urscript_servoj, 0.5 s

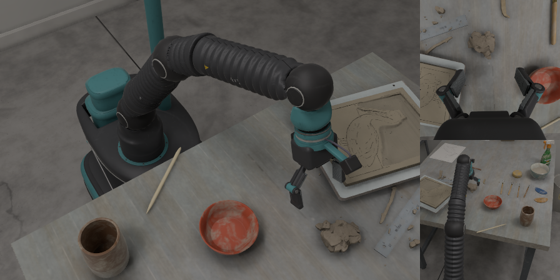R joints -10 26 45 -4 87 10, 709 100 903, 37 -1 -93, -1 -100 0, 96. Torso joints 143. Camera 960 -326 1640, -51 34 -79, 56 83 0
servoj([-0.1780, 0.4576, 0.7891, -0.0733, 1.5173, 0.1806])
rq_move(0)
set_torso([0.143])

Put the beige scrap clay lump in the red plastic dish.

servoj([-0.2027, 0.5242, 0.7236, -0.0945, 1.4685, 0.2056])
